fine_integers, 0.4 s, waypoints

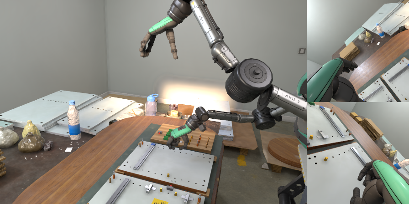R 573 -40 278, 4 2 -100, 87 48 5, 9, tips 17 30 106, 18 64 108, 6 43 74, -10 40 66, -21 39 59. L 598 142 768, 0 0 -100, -100 0 0, 96, tips 15 12 123, 21 -106 124, 4 -106 125, -13 -107 122, -28 -104 102. Base. Camera 247 919 884, 41 -85 -33, -90 -44 2
57258,-3974,27785,15837,26818,622,894,1739,2965,10630,1783,6410,10806,628,4309,7420,-966,3963,6614,-2124,3886,5916,59756,14172,76760,22206,-22178,-41,9600,1507,1200,12308,2107,-10566,12424,399,-10619,12530,-1252,-10691,12154,-2812,-10440,10220,0,0,0

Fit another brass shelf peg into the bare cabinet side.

57913,-19362,27809,15045,27412,247,913,1743,3024,10577,1781,6406,10807,626,4334,7374,-968,3974,6570,-2104,3888,5921,59750,14251,76757,22211,-22177,-38,9600,1507,1200,12308,2107,-10565,12424,399,-10619,12530,-1252,-10690,12154,-2812,-10440,10220,10,3,-3
